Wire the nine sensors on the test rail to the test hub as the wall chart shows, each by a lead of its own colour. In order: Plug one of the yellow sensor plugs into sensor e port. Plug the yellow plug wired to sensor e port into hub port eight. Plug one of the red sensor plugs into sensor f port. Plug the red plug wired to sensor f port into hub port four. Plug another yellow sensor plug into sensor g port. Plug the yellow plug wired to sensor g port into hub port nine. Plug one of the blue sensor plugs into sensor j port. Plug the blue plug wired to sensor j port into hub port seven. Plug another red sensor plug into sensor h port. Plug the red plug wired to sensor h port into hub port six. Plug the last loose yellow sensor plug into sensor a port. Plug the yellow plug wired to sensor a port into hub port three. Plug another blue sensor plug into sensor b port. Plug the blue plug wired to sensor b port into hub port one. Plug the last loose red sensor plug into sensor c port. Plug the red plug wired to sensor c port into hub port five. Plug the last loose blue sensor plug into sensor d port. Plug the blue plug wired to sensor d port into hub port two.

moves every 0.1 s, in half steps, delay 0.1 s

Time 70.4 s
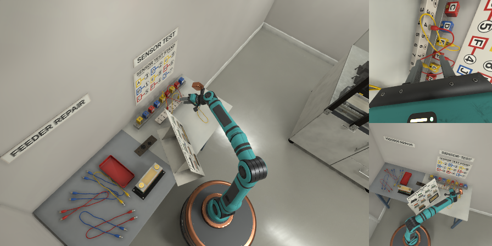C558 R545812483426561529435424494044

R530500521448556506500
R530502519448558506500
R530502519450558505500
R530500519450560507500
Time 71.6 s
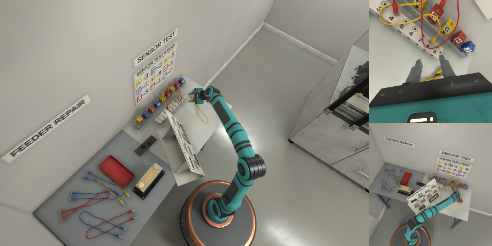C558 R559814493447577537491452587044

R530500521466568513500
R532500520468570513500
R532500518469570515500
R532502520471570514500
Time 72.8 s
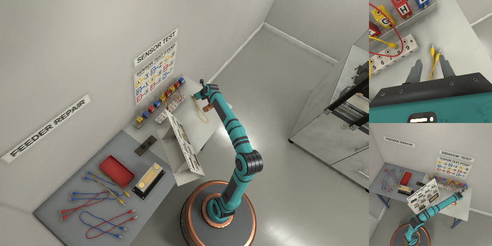C558 R572820504472586543581498558044

R502532506494506500500
R500516500
R499506498
hold
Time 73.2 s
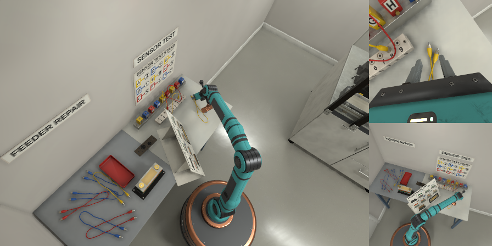C558 R572826505473587541584500555044

hold
hold
hold
R490502511500508500480
R480510524500516500477
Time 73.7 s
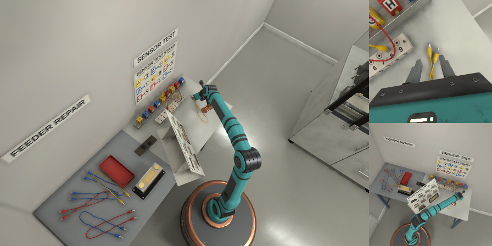C558 R572826505473587541584500555044

R471518537
R468526542
R473528536
R481528528
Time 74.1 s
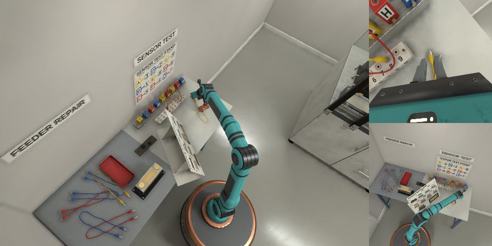C558 R568829511476588542587500549021

R488528516
R493524506
R495518497
R495510491
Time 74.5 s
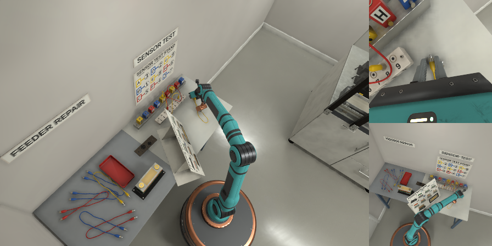C558 R566833514476587542587500549021

R496504485
R499500480
R501500479
R504500482500502500479
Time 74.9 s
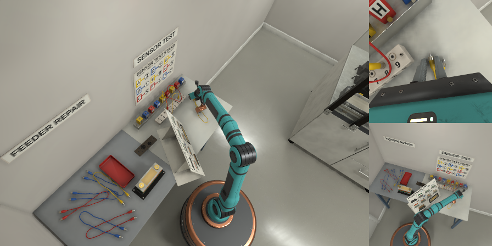C558 R565835512476587542587500549021

hold
R504498491
R500498494500500500500
R501496496
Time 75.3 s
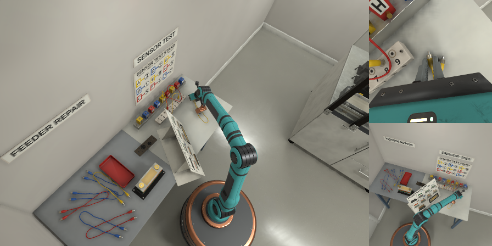C558 R566835511477587543588500548013

R501478496502500501500
R501456496506498500500
R500418494514492498500
R499386490522482496500
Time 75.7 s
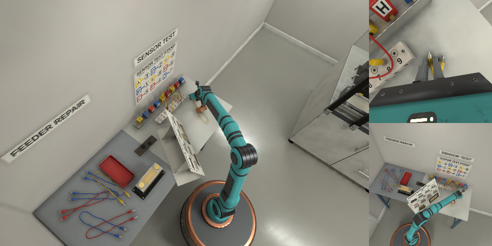C558 R566832510476587544587500549013

R496358486532466489500
R495338481542452480500
R493324475554438469500
R494318471561430459500
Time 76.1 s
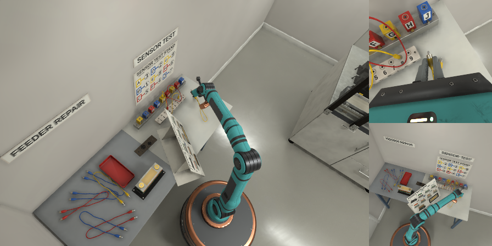C558 R565812509473581553577486562013

R497316468568428451500
R499316467572428445500
R504322468573432441500
R506328469575436438500
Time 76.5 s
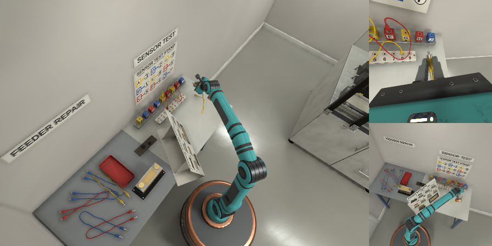C558 R565785504469567567542446573013

R509332473575440434500
R512334474575444432500
R513338478576450428500
R514340482575454426500
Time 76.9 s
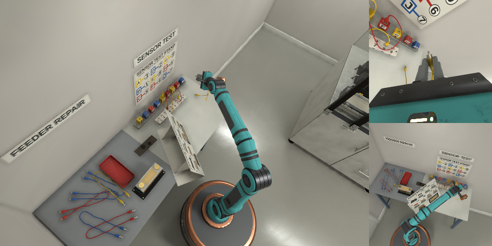C558 R566763501466553578502418557013

R513346488574460422500
R516354491574466420500
R520366497571470419500
R527380499571476417500
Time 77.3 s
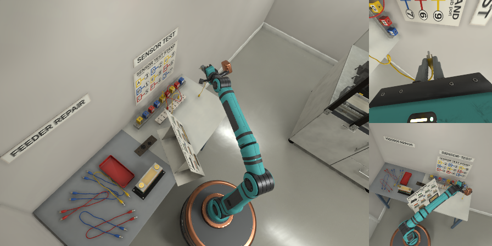C558 R568738499464533587452413514013

R535394501568480413500
R548406502565486412500
R562420500560492409500
R574434497555498411500
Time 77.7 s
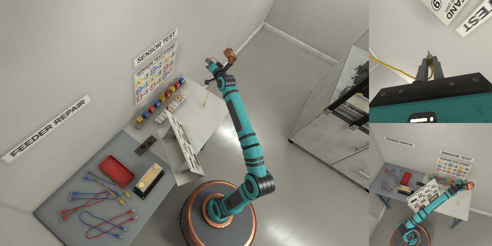C558 R573722500466518592419444481013

R583450492547502419500
R586464487537506430500
R587478483525508446500
R586488481515510463500
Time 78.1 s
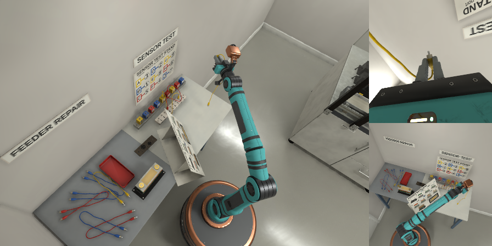C558 R585715499472508596404488473013

R583496478506510478500
R581502476501510489500
R576518475499512496500
R574530476496512499500
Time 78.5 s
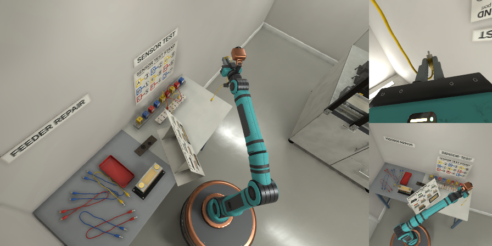C558 R597715496478507597403501478013

R570552475493512498500
R560572478489510497500
R535592484487506497500
R504602493485500498500
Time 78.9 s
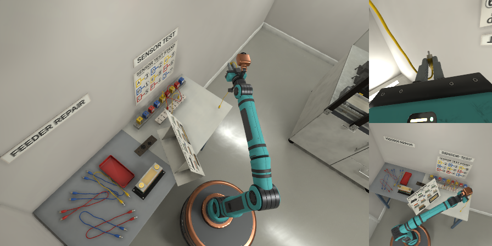C558 R607723493483511598401501483013

R459604509483494498500
R419600522482488496500
R383588534484482496500
R358578540487478497500
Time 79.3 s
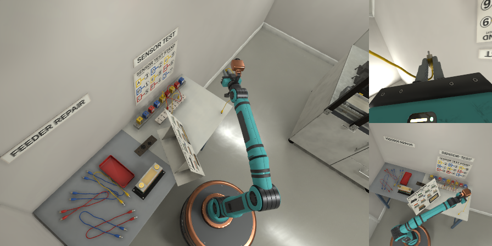C558 R604736494482518597402501481013

R342568545489476499500
R333566547489476499500
R329568548491478498500
R329572548491478496500
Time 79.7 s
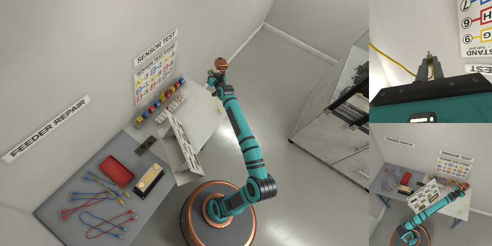C558 R579749502471526592405501470013

R333576547491478496500
R336582544489480497500
R346590542489482497500
R357596539489484497500
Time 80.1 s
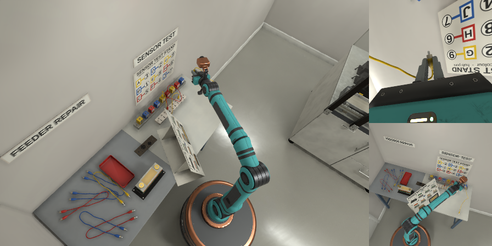C558 R557760509463530588408501461013

R373602534488486495500
R389606528488488495500
R413610521488490493500
R431614514486492493500
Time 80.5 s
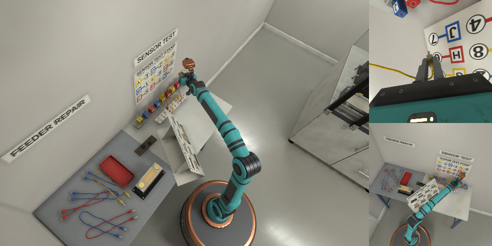C558 R535777516457538582411500454013

R453610509486494493500
R468606504486496493500
R481592499488498495500
R489576499490498494500
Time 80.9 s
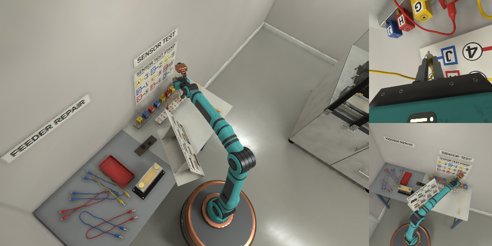C558 R528792518456544578413500451013

R495550497
hold
hold
hold
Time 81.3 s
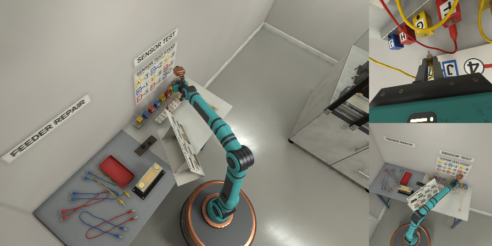C558 R526802518456548576413500450013

hold
hold
hold
hold
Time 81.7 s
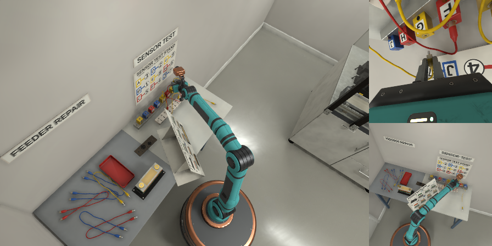C558 R526803518456548576413500450013

hold
hold
hold
hold
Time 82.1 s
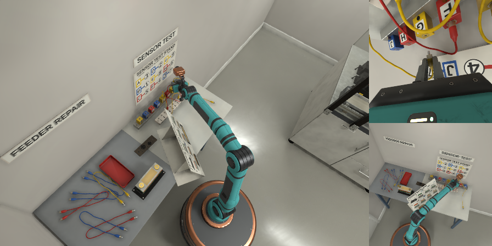C558 R526803518456548576413500450013

R498502501
R495506505
R494512508
R494516508
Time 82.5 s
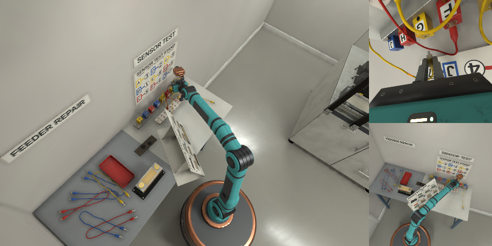C558 R526804518456548576413500450013

R497524505
R500530500
R501534498
R503532495
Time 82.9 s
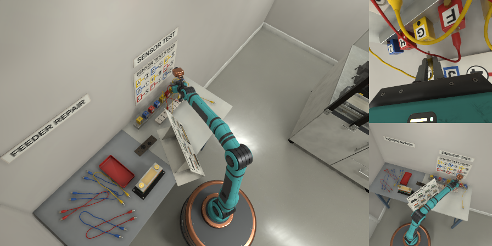C558 R525808520456548576413500450013

R502522493
R504512491
R505506488
hold
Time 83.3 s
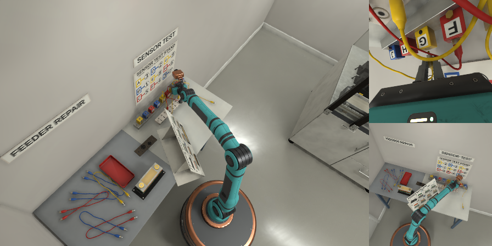C558 R525812519456548576413500450013

R504502493
R503502495
R501506496
R501510496
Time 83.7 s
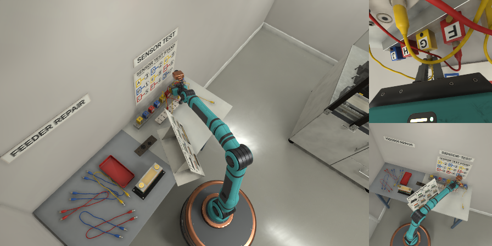C558 R526812518456548576413500450013

R503514497
R503516497
R503520497
R503522497
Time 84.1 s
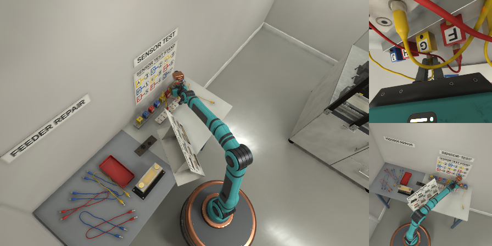C558 R526814518456547576413500450013

hold
hold
hold
hold
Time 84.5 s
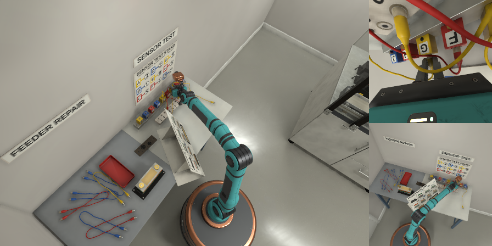C558 R526815518456546577413500450013

R501508498495500497515
R503502497495500497508
R506492492
R510478483
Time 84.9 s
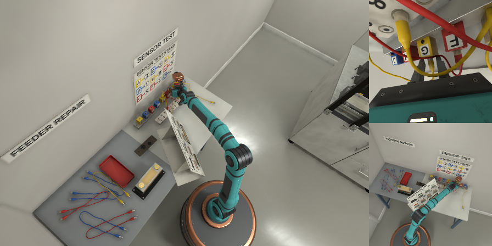C558 R526816518456548576413500450028

R517470471500500500500
R523460461502500499500
R531440454506500498500
R539424454507498496500
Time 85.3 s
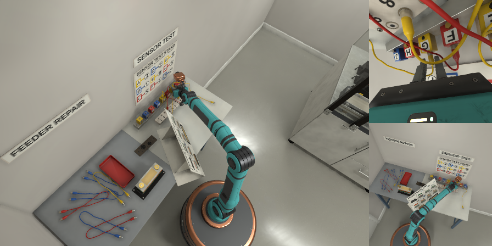C558 R528812514456548576413500450021

R552426461505496486500
R564444470499492473523
R574470482491488459500
R580492491486486448500
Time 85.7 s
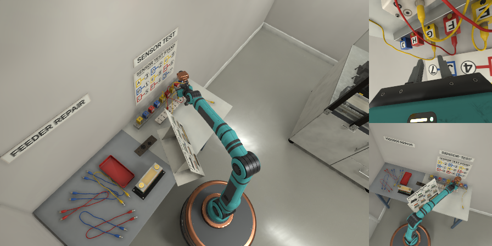C558 R534803509458549576414506449036

R588508495481482439500
R592518496478480433500
R596522497473478431500
R600522496471478429500
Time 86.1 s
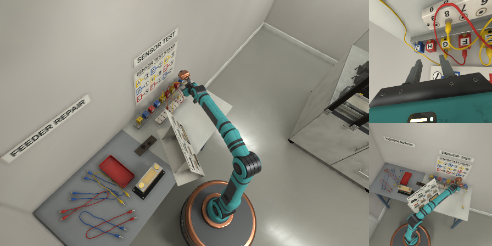C558 R548804508470568567426527439044

R600522496467478430500
R600522496463478431500
R602522495459480432500
R602520493457480433500
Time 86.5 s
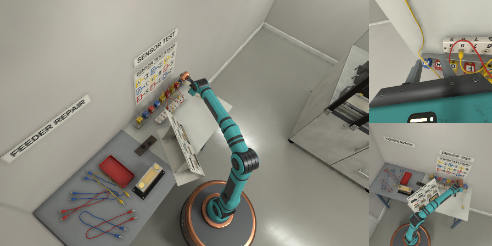C558 R563808508491585551446539425044

R602520493454482436500
R601518491450484439500
R601518491447486440500
R601518491443488443500
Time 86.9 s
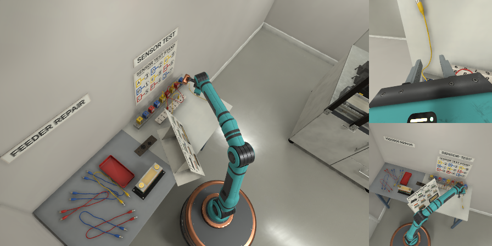C558 R579811507516594530466534412044

R601524491442490447500
R601534491442492454500
R593550492449496466500
R577562492461498477500
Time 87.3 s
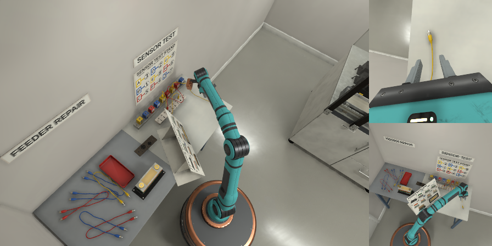C558 R594815506540591504479514403044

R554560492474502486500
R531550494483502492500
R517532495
R507518496
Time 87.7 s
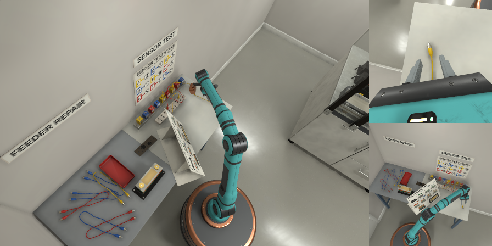C558 R602824505547588491479501402044

hold
hold
hold
hold
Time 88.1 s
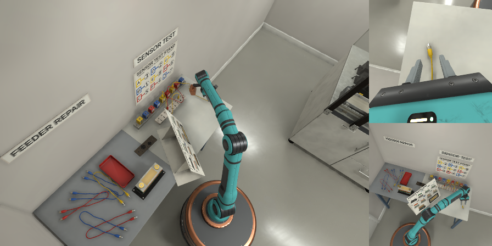C558 R603826505547587490479500402044

R514510496500500500483
R525522493
R535532491500502500500
R537536490
R531532492
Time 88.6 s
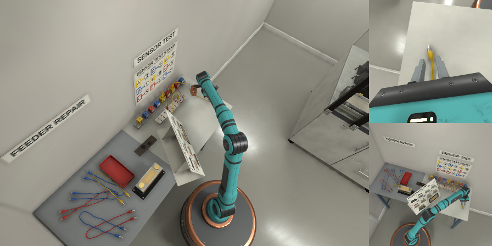C558 R606829505548587489479500402027

R525528491
R515522494
R507516496
R503510497
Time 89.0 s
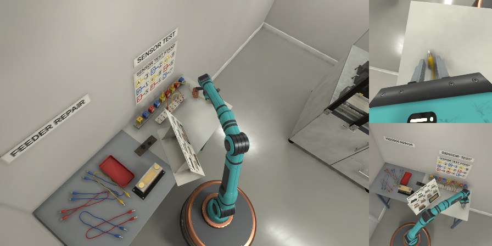C558 R610834504547587489478500402027

R501504498500500500473
hold
hold
hold
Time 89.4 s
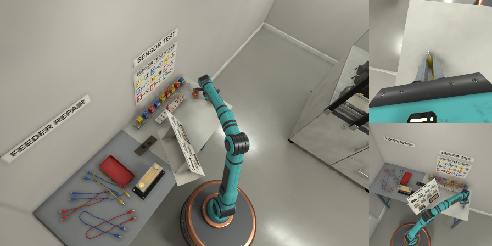C558 R610835504547587489478500402013

R499496498
R499484498502500501500
R497466497507500504500
R487440497514500515500
R474422497522500527500
R453420496527498545500
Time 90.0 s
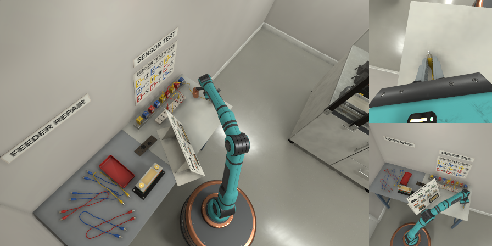C558 R609832504546588491478502403013

R434426495528498559500
R418438495528494571500
R407446494527492578500
R400452496528492580500
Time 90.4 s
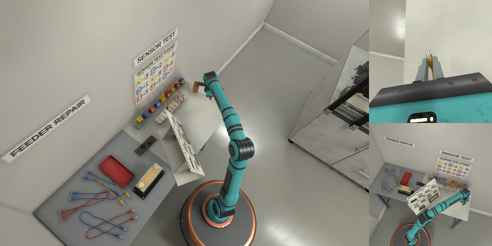C558 R601821504522597504477509403013

R393452496530494581500
R385450498533496582500
R382448499533500582500
R380446499533506584500
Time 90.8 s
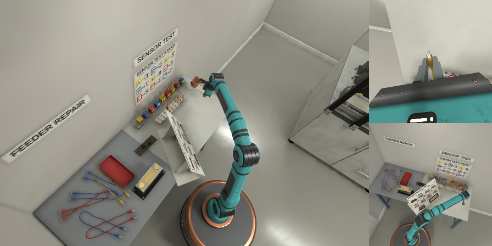C558 R588816503487598517477513404013

R376446502531512585500
R372448503529518583500
R372454508526524580500
R381474511517530572500
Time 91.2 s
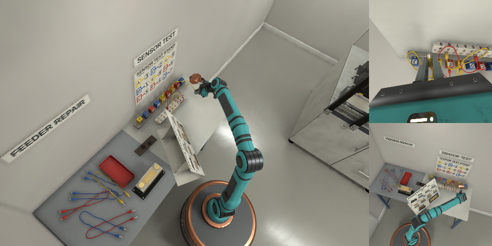C558 R567807504445576535466517408013

R394496514509532564500
R413528517498528548500
R434552518492522533500
R456558512490514517500
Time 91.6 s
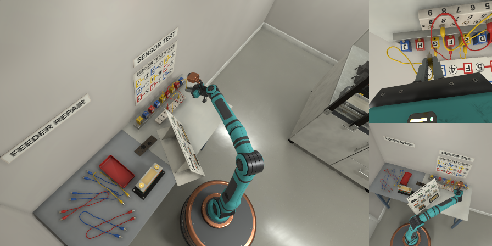C558 R550805506429551549448508415013

R475552507
R488532501
R496516499498500501500
hold
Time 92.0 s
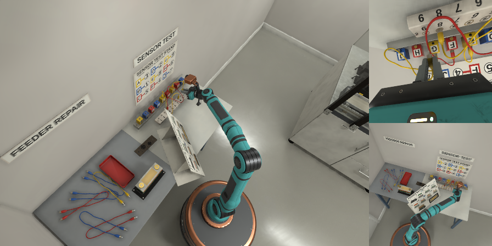C558 R544813508429548551442501418013

R499502498
hold
hold
hold
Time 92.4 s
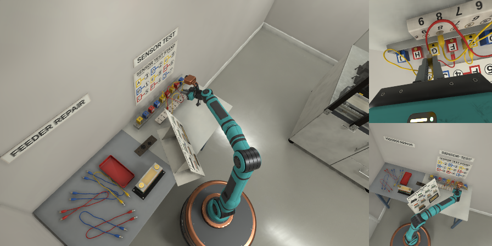C558 R544815509428548550443500418013

R502500501
R506502507
R507508511
R509514512
R506524509
